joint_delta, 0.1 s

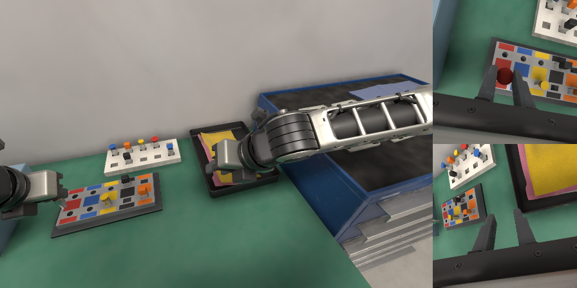R joints 93 62 -105 138 47 -55 -80, 411 -138 130, 56 32 -76, -5 -91 -42, 29. L joints 108 53 -124 119 -125 55 77, 488 217 100, 54 -3 -84, -5 -100 0, 24. Torso joints 403. Base. Head -20 40. Camera 120 -28 466, 72 -26 -64, -34 -94 0

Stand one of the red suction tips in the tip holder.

R500499500500500499501500 L480498497495476493513476 B500500500
